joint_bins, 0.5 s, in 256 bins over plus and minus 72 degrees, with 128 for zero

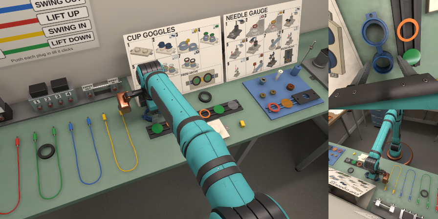R joints -3 6 101 0 73 -90, 708 39 24, 0 0 -100, -100 -7 0, 74. Camera 152 186 821, 56 -21 -80, -30 -95 3

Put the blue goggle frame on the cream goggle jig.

128 128 128 128 128 128 116
